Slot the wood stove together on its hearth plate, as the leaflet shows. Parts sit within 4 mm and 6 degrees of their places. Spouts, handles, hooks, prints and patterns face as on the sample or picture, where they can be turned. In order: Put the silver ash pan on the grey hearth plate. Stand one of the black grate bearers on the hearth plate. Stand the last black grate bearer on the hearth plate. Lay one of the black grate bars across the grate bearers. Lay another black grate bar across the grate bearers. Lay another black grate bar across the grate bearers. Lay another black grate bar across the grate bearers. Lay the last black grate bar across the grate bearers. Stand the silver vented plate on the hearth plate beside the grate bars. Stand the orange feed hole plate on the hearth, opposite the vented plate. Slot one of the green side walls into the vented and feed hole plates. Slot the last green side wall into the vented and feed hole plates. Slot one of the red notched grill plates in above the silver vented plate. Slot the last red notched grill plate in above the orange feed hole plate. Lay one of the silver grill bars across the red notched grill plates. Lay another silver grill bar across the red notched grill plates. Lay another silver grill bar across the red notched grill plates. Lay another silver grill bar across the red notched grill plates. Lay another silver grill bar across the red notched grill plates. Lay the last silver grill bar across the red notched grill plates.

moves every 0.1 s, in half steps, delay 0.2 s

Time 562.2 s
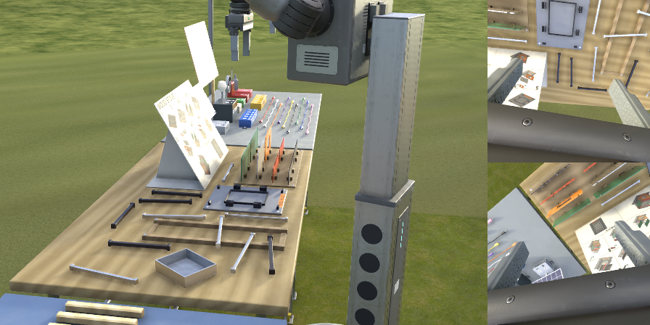C518 R536553811500600500451500413110e597469811 L499564696500600500476500403110e461474653

L439554451500460502500
L441556449500460500500
L445556447500460500500e469544442
L451558447500460500500e477530445
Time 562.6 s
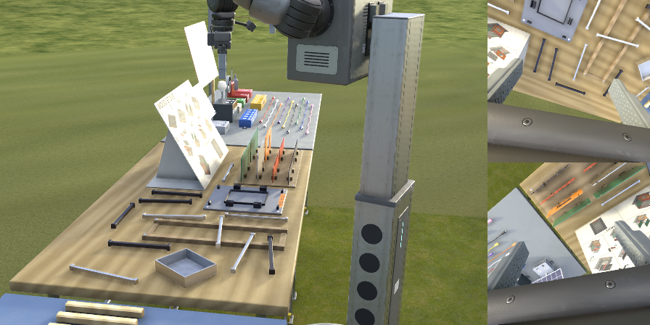C518 R536553812500600500451500413110e597469811 L486576687500600500505500400110e452484643

L453556446500458502500e483522445
L455556446500458502500e483532445
L457556446500458500500e481544437
L459556446500460500500e483546439
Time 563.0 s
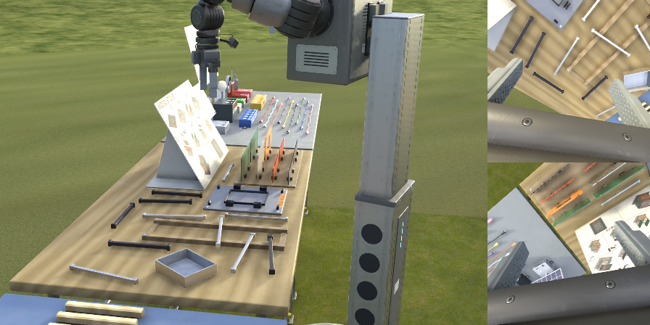C518 R536553811500600500451500413110e597469811 L476588676500600500533500406110e446492631

L461558442500460500500e487548437
L465556440500460502500e488550433
L469554440500460502500e492550430
L475556439500460500500e498558432
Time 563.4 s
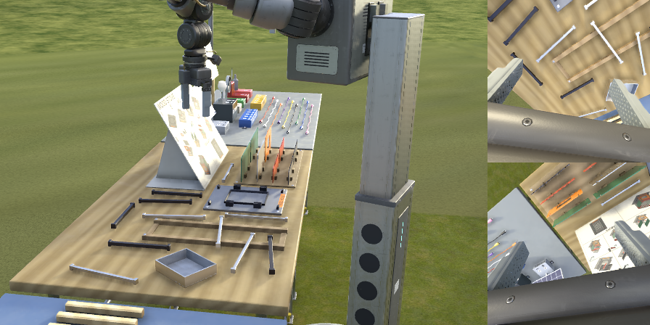C518 R536553811500600500451500413110e597469811 L468599664500600500559500419110e443501618

L477558437500458500500e502558428
L479556437500458500500
L479556437500460500500
L480558435500460500500
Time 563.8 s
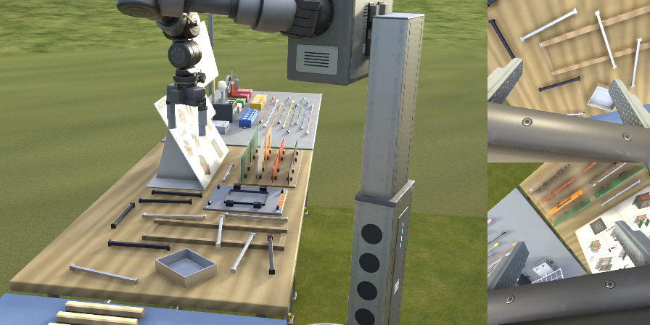C518 R536553811500600500451500413110e597470811 L463611652500600500579500439110e442512604

L484556435500460502500
L488556435500460502500
L492556432500458500500
L496556432500458500500
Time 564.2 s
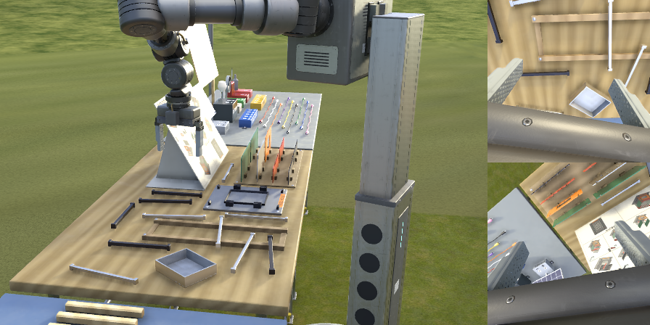C518 R536553811500600500451500413110e597469811 L459622639500600500593500464110e445522590

L498556430500460500500e536542432
L500558428500460500500e540542432
L500558428500458502500e541534436
L504556428500458502500e539524444
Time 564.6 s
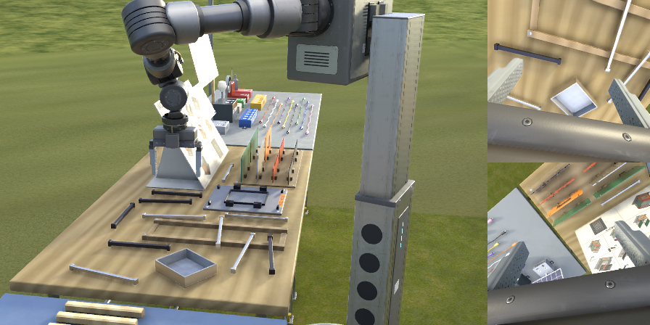C518 R536553811500600500451500413110e597469811 L458634625500600500600500492110e451530576

L508556427500460500500
L512556427500460500500
L514556425500460500500
L520556423502460500500
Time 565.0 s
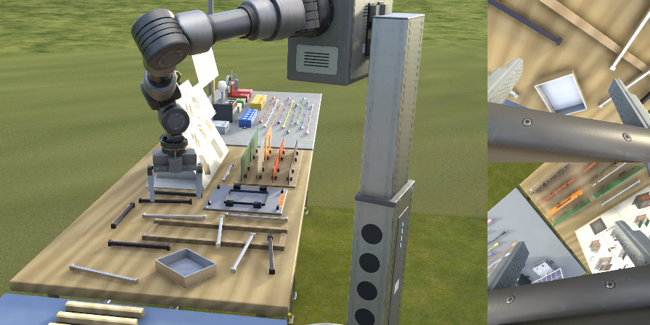C518 R536553811500600500451500413110e597469811 L459646610500600500598500521110e459536564

L522556421502458500500
L524556421500458502500e540516462
L522554425500460502500e534518470
L522552427500464500500
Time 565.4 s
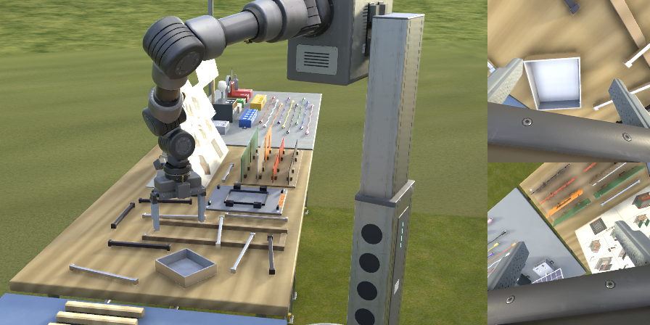C518 R536553811500600500451500413110e597469811 L463657595500600500588500548110e467539556

L515540443500472500500
L512528461500480500500
L505514482
L504504494500496500500
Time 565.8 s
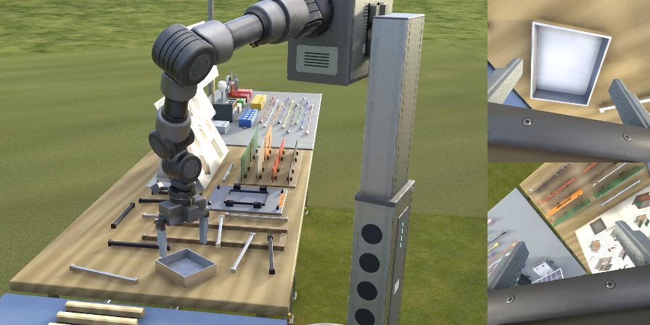C518 R536553811500600500451500413110e597470811 L467666582500600500575500567110e473542551

hold
hold
hold
L500518500
L502534500
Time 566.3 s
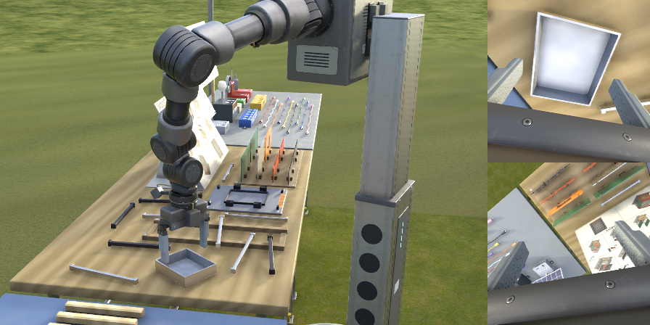C518 R536553811500600500451500413110e597470811 L468668580500600500572500569110e473542551

L502542500
L500538502
L502532502
L502522500
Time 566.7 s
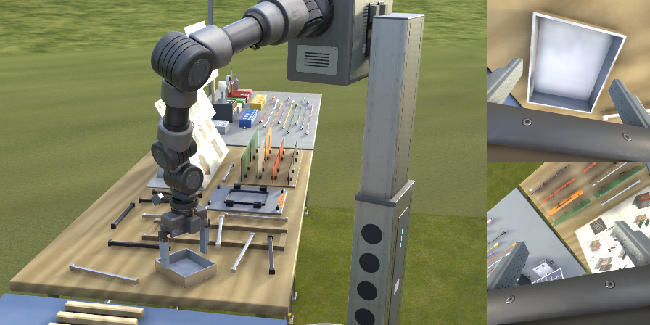C518 R536553811500600500451500413110e597470811 L468673580500600500572500569110e472546554

L500510500
L500504500
hold
L500500500500500500485
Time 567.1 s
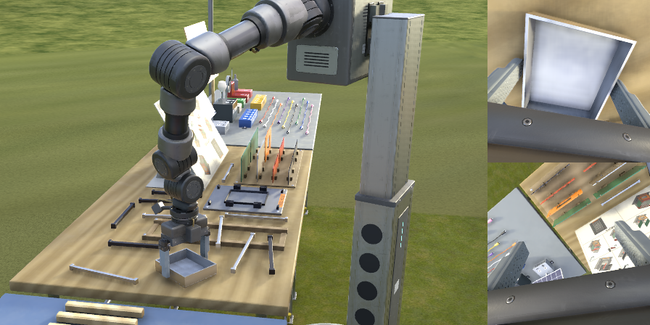C518 R536553811500600500451500413110e597470811 L468678580500600500572500569110e470550556

hold
hold
hold
hold
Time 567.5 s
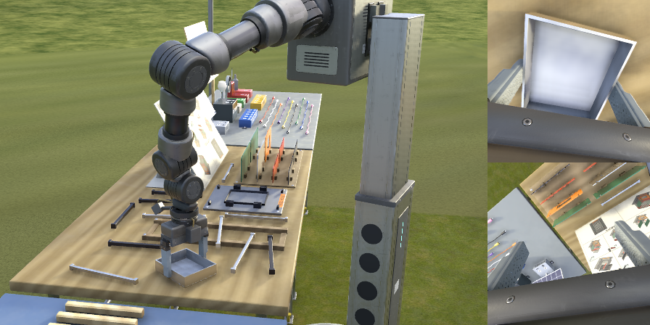C518 R536553811500600500451500413110e597470811 L468678580500600500572500569100e470550556

hold
L500482500
L502464502
L505448518500496500500
L512444537500494500500
L522454567500490500500
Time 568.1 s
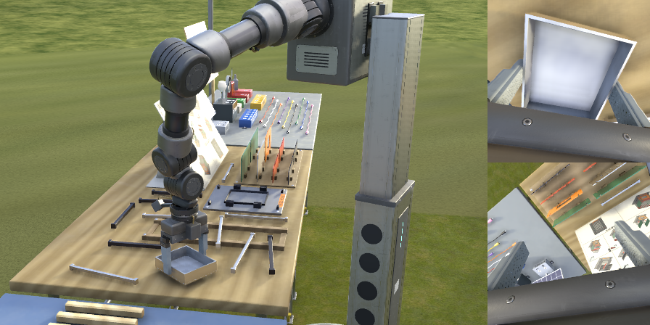C518 R536553811500600500451500413110e597470811 L468675580500600500572500569100e471548555

L529472591500486500500
L532486606500484500500e461528550
L534492608500484500500e453534565
L534496608500484500500
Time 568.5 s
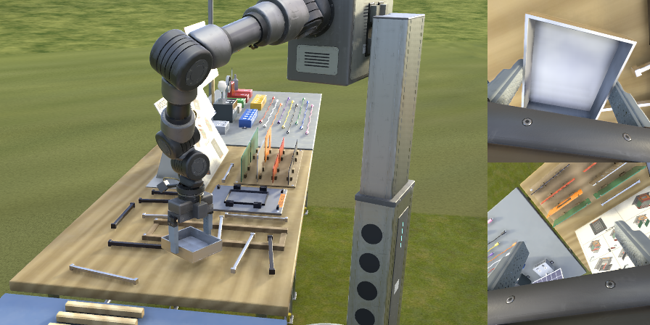C518 R536553811500600500451500413110e597470811 L472666592500600500567500574100e470545555

L536498608500484500500
L536500608500484498500
L536500608502484498500
L534500606500484500500
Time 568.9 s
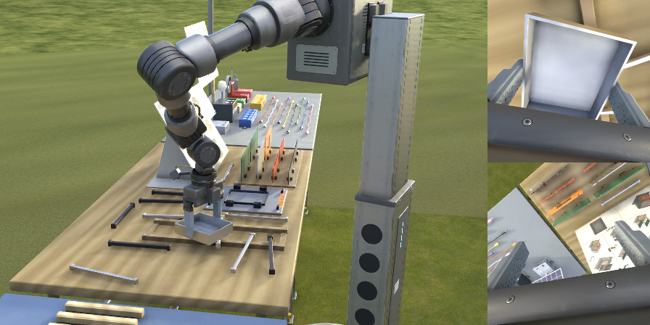C518 R536553811500600500451500413110e597469811 L478665614499600500559501581100e461553569

L534498608500484500500e467542626
L534498610500484500500e473538636
L534498608500484500500e483534633
L536498610500482500500e495532634
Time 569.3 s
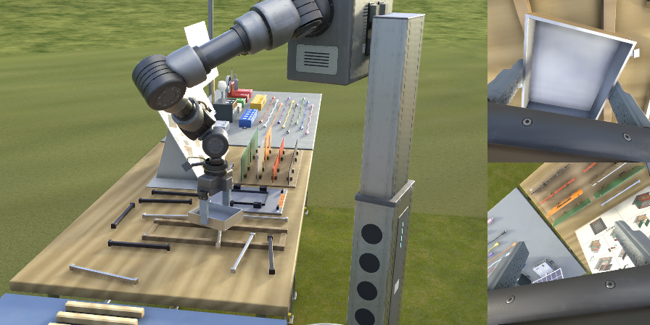C518 R536553811500600500451500413110e597469811 L485665636500600500549500587100e453563591

L536500608500482500500e503528630
L536500608500484500500
L534500606500484500500
L534498606500484500500
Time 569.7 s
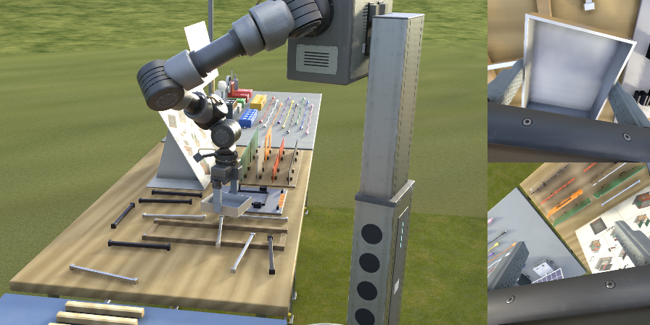C518 R536553811500600500451500413110e597469811 L492665658500600500539500592100e452570618

L536498608500484500500
L534498606500484500500
L534500604500484500500
L531506598502484500500
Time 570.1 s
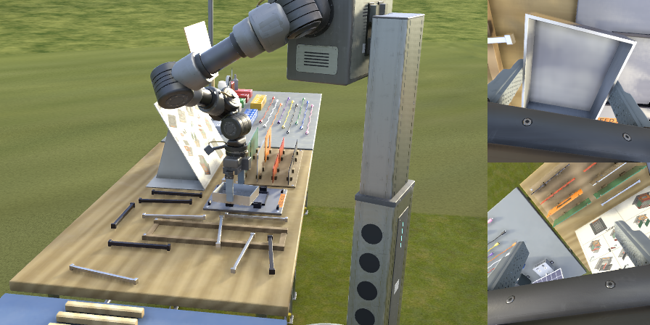C518 R536553811500600500451500413110e597469811 L499665680500600500528500596100e456574642

L527514585502486502500
L519518561502490502500e533506552
L512516539
L505510520500498500500
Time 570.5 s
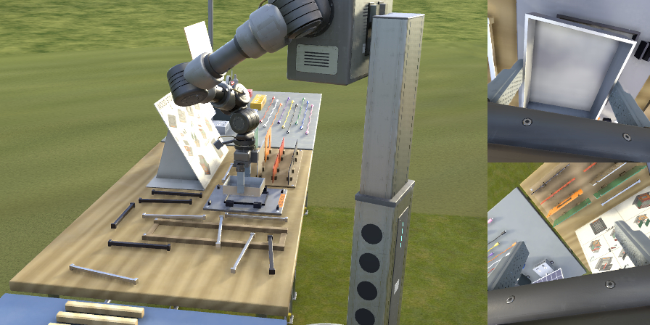C518 R536553812500600500451500413110e597469811 L505667699500600500518500598100e465576659

hold
hold
hold
hold
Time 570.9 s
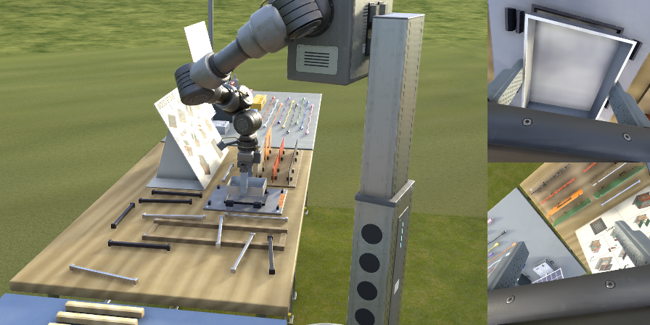C518 R536553811500600500451500413110e597469811 L506669705500600500515500599100e468577664

L502510498
L502520498
L502526498
L498524498
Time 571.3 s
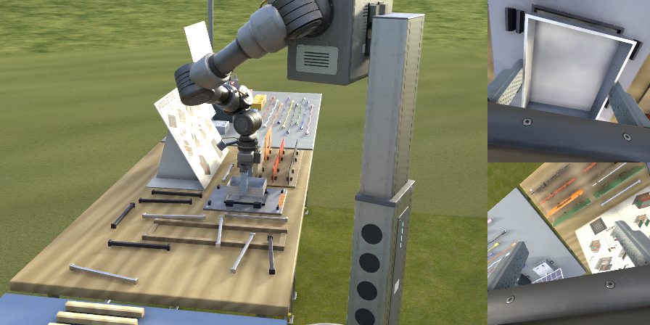C518 R536553811500600500451500413110e597469811 L506670705500600500515500599100e468577664

L500522498
L500516498
hold
hold
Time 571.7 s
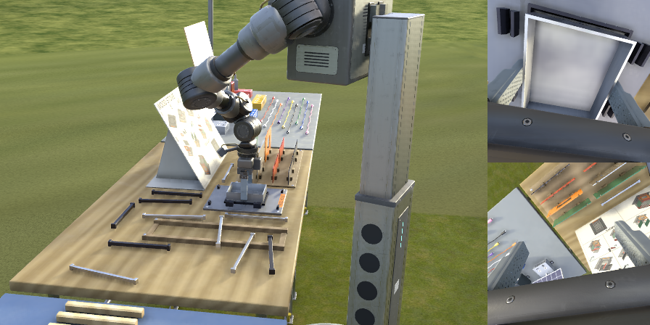C518 R536553811500600500451500413110e597469811 L506675704500600500515500599100e470580663

hold
L500502500500500500511
hold
hold
hold
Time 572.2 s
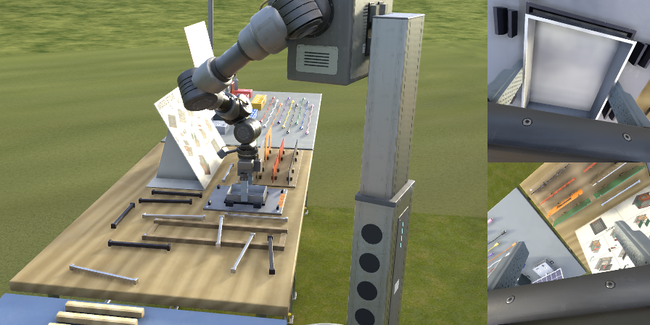C518 R536553811500600500451500413110e597469811 L507676704500600500515500599100e470580663

hold
hold
L500480500
L498458500500500500497
L488438503
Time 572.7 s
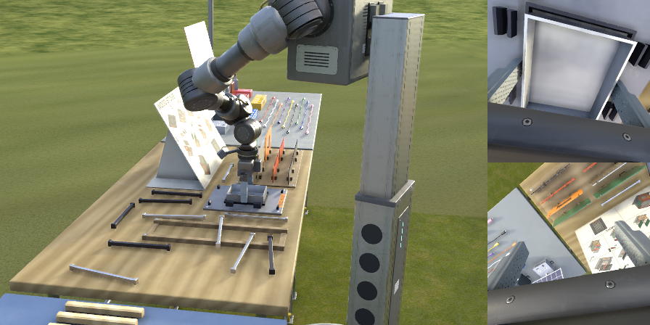C518 R536553811500600500451500413110e597469811 L507676704500600500515500599110e470580663

L476430503500500500485e467444512
L450426509e453414517
L426428510500500500488e448410505
L409430513
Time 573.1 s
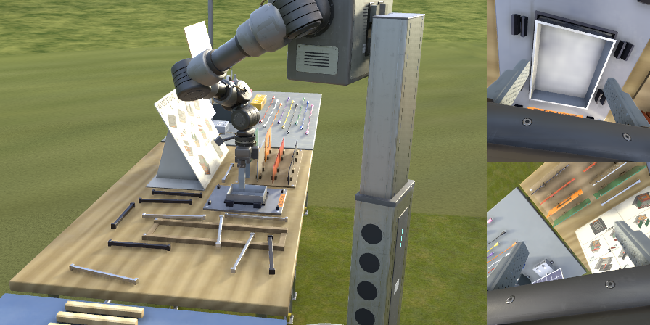C518 R536553811500600500451500413110e597469811 L504665705500600500515500599095e466574664

L407430515500500500487
L403430515
L403432515498500500488e465414488
L405432515e472412494
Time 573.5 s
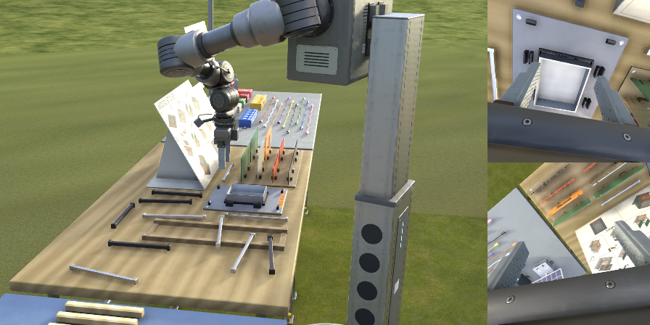C518 R536553811500600500451500413110e597469811 L485649708500600501515500599070e456557662

L405430517500500500487e475420487
L403432515
L403436515500500500490
L409462513
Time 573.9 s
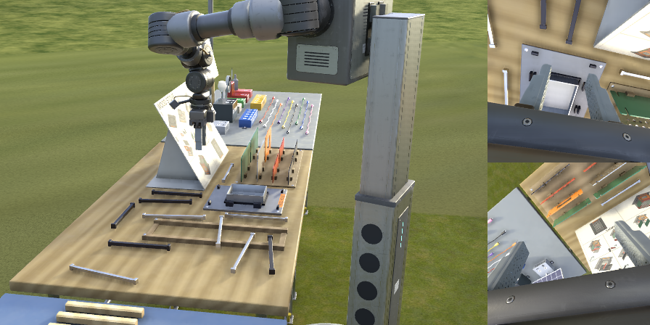C518 R536553812500600500451500413110e597469811 L466635711500600500515500599045e450541660

L421492512
L452532509
L482558505
L498574500
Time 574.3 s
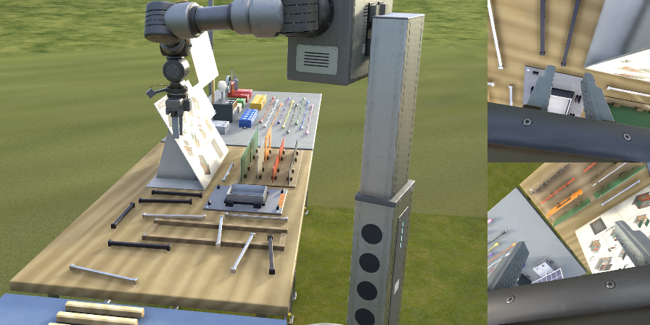C518 R536553811500600500451500413110e597469811 L448629713500600500515500599035e448534659

L500570500
L500560498
L500546498
L500526500
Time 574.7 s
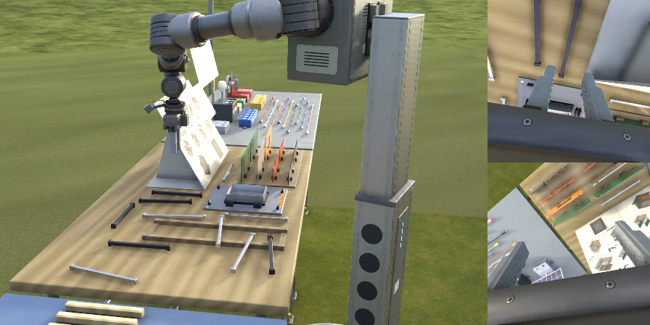C518 R536553811500600500451500413110e597469811 L447643714500600500515500599035e451542661

L502510500
hold
hold
hold
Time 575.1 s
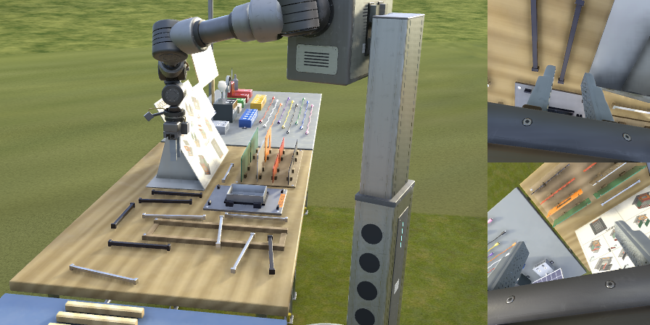C518 R536553811500600500451500413110e597469811 L447648714500600500515500599035e452547662

hold
R504500504
R511502509500502502500
R519504517
R527506523502504502500e528504502
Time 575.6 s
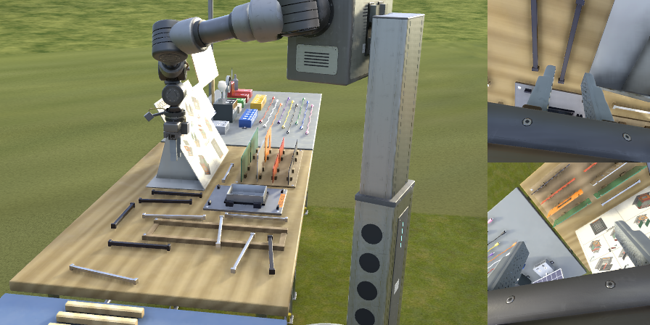C518 R537553812500600500451500413110e597469811 L447648714500600500515500599035e452547662

R536510530502504502500e536504502
R544512534502506504500e548508503
R550518535502506504500e556516505
R556524537500506504500e560522507
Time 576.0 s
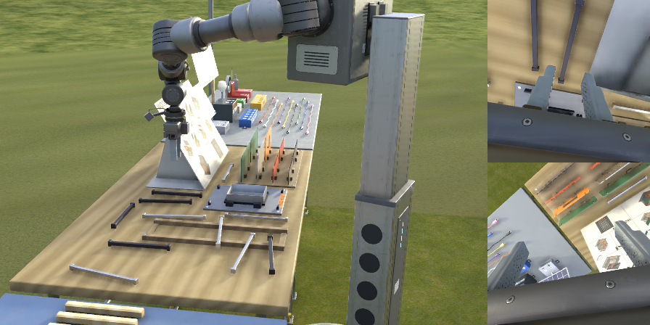C518 R542555817498600501448499414110e603471812 L448648714500600500515500599035e452547662

R562532537500506504500e564530507
R566540532498506506500e570536506
R567550524496504506500e572546506
R567560516496502506500e571554508
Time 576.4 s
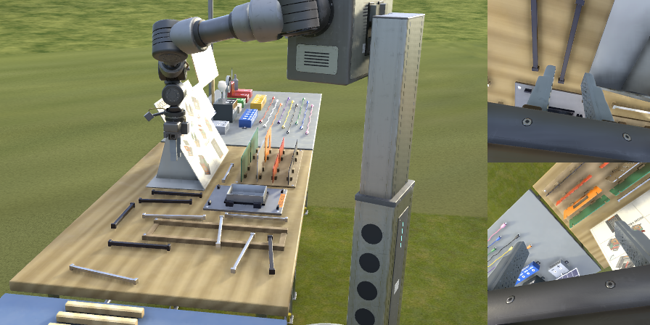C518 R554560824494600501445498417110e615475814 L448648714500600500515500599035e452547662

R563570509494502506500e569564508
R556580497492498506500e565572509
R547590483490494507500e557582509
R534598470488492507500
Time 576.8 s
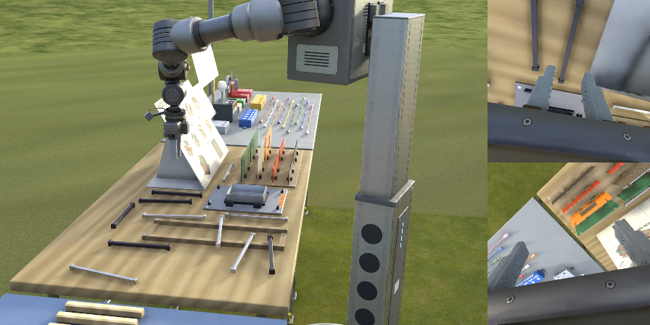C518 R566573828489599497444492418110e630486815 L448648714500600500515500599035e452547662

R520602457486488509500e537598510
R505606440486482509500e529606512
R490604426487476511500e511608511
R475602415487472511500e493610514
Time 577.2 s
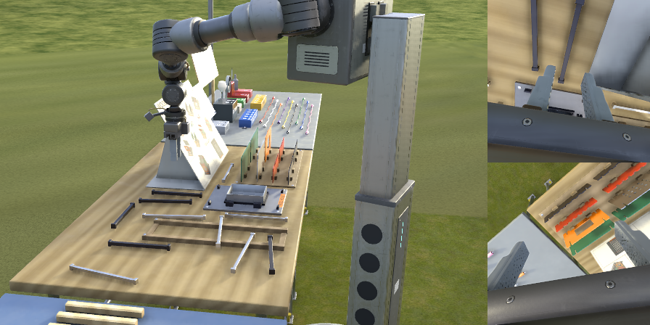C518 R572593821484598487451481415110e640504817 L448648714500600500515500599035e452547662

R463596406487468511500e481610513
R452588394487462513500e463608514
R444576389489458513500e447596515
R440564385493454514500e429584516
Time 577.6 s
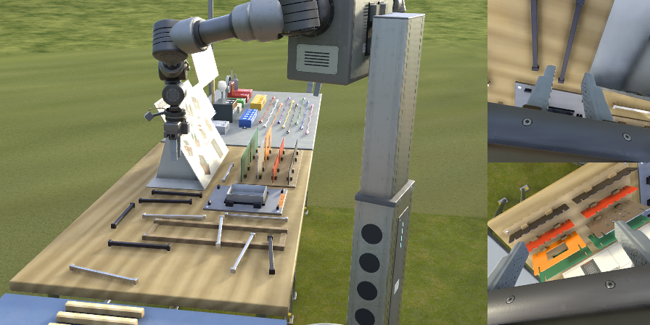C518 R567613803481595475471470409110e639526820 L448648714500600500515500599035e452547662

R442554385497450514500e419574514
R446544387499446514500e408568511
R452534392501444512500e398552511
R459526402505444512500e392536510
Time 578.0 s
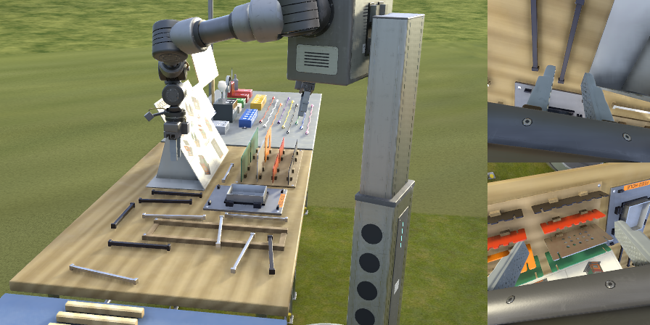C518 R555626780482592464506464407110e626544823 L448648714500600500515500599035e452547662

R467520414507444512500e390522506 L500500500
R476518425511442511500e390510504
R485514441513444511500e392496500
R490510454515446511500e396486498
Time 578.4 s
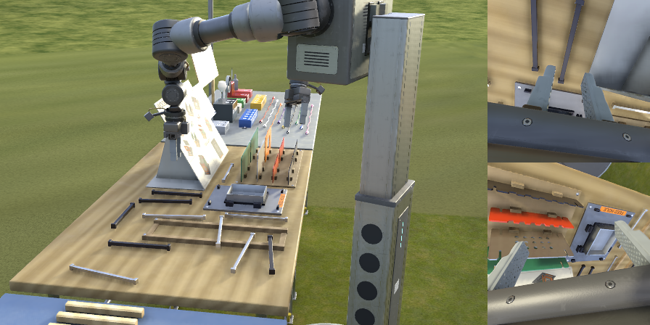C518 R547631761489592461544470416110e604553824 L447648714500600500515500599035e452547662

R496508470517448509500e399478493
R499506484518450507500e403470491
R502504498520452507500e409460489
R502502508520456505500e417460484
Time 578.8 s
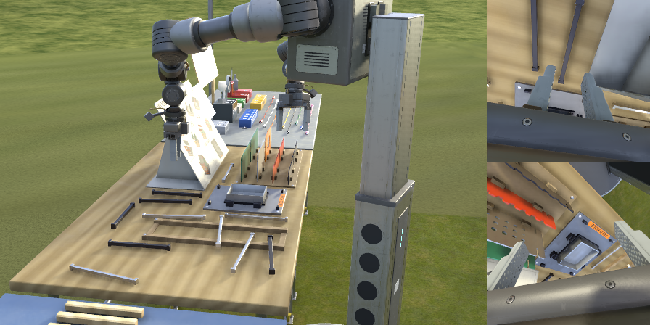C518 R546634753496595469575483436110e583551824 L448648714500600500515500599035e452547662

R505502516522458505500e423458484
R505500522520464503500e433460482
R503496526518468503500e443456483
R504496528518472501500e449462485
